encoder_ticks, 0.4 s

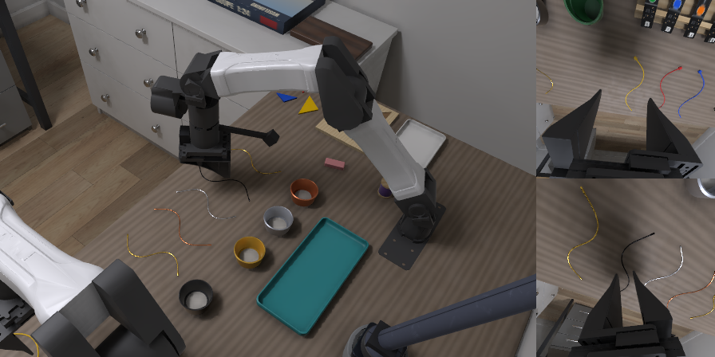R joints 22 42 65 73 90 -16, 443 -158 40, 0 0 -100, -62 79 0, 24. L joints 1 24 74 82 90 0, 396 296 126, 0 0 -100, 1 100 0, 75. Camera 10 370 808, 35 -55 -76, -81 -59 6
2298,2530,2787,2873,3071,1864,24,2056,2326,2885,2981,3073,2049,75

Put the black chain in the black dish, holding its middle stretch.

2299,2530,2792,2861,3072,1856,24,2056,2326,2885,2981,3073,2049,75
